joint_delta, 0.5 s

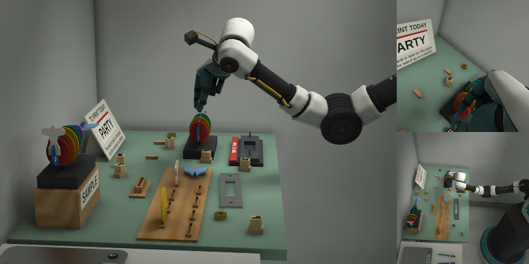R joints 50 28 82 -16 -106 75, 549 -535 959, 24 -6 -97, -7 -100 5, 4, tips 15 33 125, 16 60 126, 6 43 74, -10 40 66, -22 39 60. Torso joints 258. Base. Camera 1030 1003 1326, -29 -92 -26, -95 30 0

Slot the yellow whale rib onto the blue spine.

R518378538493549344501t500500500i500500500m500500500r500500500l500500500 B500500500
